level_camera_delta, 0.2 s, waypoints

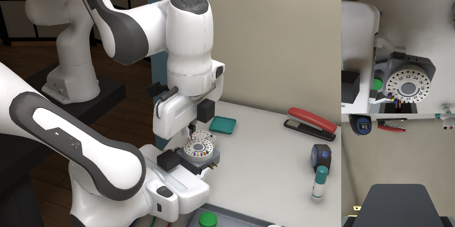R 28 625 720, 75 0 66, -66 0 75, 75. L 27 543 734, 0 100 0, 61 0 79, 5. Camera 757, -1 56 83, 100 2 0

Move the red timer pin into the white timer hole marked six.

R500500500500500500490 L503500543500518500495
